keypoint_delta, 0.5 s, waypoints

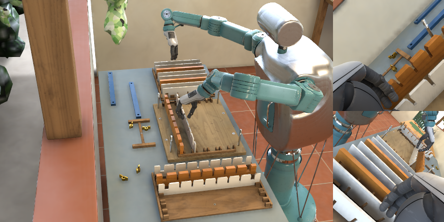R 55 1039 2055, 0 100 0, 17 0 -99, 19, tips 15 30 124, 23 63 125, 6 64 126. L 106 1048 1501, -7 100 0, 99 7 11, 13, tips 15 -33 124, 24 -61 125, 7 -61 125. Base. Camera 1933, 1 56 83, 100 -2 0

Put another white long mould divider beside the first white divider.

R500500500501499495500499504t500500500i500500500m500500499 L513458424510499495499500517t500503500i500497500m500496500 B500500500
